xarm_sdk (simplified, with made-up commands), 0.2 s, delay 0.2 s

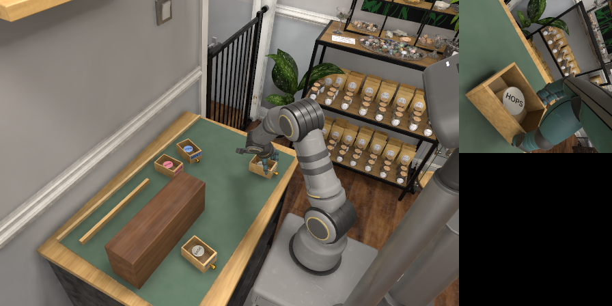R 312 -312 49, -24 2 -97, -5 -100 -1, 53, tips 13 7 105, 17 72 105, 4 72 105. Base. Camera 98 594 939, 29 -68 -68, -89 -45 7
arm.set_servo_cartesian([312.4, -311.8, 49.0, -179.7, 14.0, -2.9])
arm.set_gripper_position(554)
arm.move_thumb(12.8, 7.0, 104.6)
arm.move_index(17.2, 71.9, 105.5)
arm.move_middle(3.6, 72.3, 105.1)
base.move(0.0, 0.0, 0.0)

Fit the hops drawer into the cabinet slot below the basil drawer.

arm.set_servo_cartesian([337.1, -284.4, 85.2, -179.5, 12.7, 10.0])
arm.set_gripper_position(400)
arm.move_thumb(14.6, 31.9, 100.5)
arm.move_index(16.8, 55.0, 103.3)
arm.move_middle(3.7, 62.7, 104.1)
base.move(0.0, 0.1, 0.0)
